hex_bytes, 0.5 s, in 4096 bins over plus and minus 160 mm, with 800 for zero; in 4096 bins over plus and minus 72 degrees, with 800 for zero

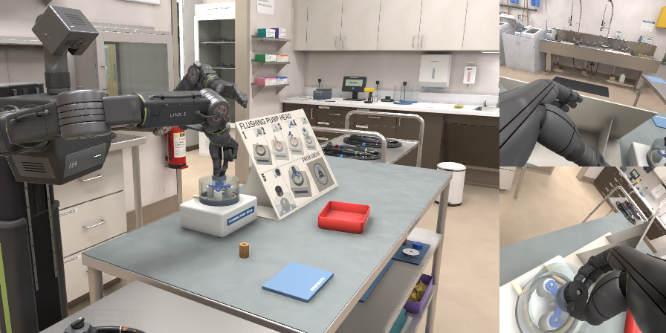R -78 293 1162, 0 100 -2, 25 1 97, 23, tips 12 22 104, 20 57 105, 6 57 104, -8 33 50, -18 33 45. L -68 146 1468, 6 61 -79, -99 14 3, 81, tips 13 10 103, 18 -89 104, 3 -89 105, -11 -90 102, -24 -88 86. Base. Camera 1345, 0 24 97, 100 -1 0

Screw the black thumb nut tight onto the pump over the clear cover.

7FE803805801805DE6E618008008007F680C7FF80080080080180B7D57FE80E7F2800800800800800800000800800800800800800800800800800800800800800800800800800
